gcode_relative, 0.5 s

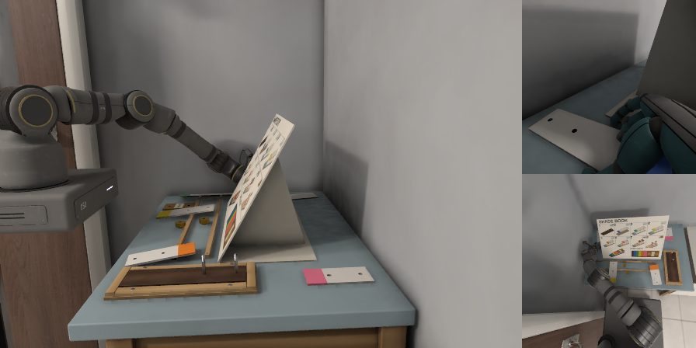R 612 323 790, 72 27 -64, 35 -93 1, 43, tips 12 1 100, 12 77 101, 5 36 62. Base. Camera 531 -842 1101, 3 98 -20, 100 -3 -3

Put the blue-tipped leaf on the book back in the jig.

G91 G1 X1.1 Y1.1 Z-2.5 A0.2 B0.4 C0.0 S38.5
M100 (thumb) 0.7 5.0 -0.6
M100 (index) -0.2 -4.1 -0.3
